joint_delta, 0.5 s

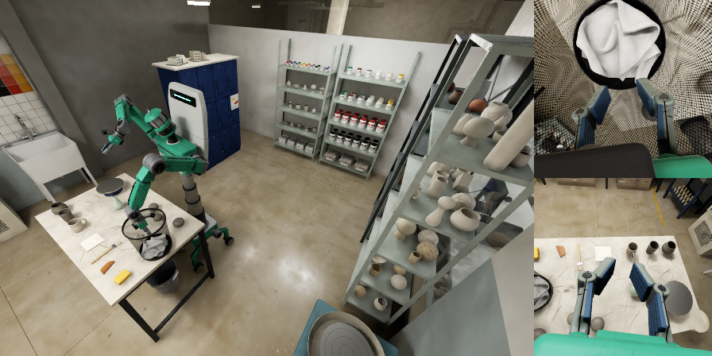R joints 162 24 62 117 -82 -72 93, 455 -133 622, 78 -13 -61, -17 -99 0, 22. L joints 127 7 6 95 -14 -38 11, 516 296 192, -10 0 -99, 1 -100 0, 36. Torso joints 483. Base. Camera 719 1470 1397, -62 -49 -62, -64 77 3

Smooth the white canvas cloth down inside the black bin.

R498498500497500500499500 L459515498482492515479481 B500500500
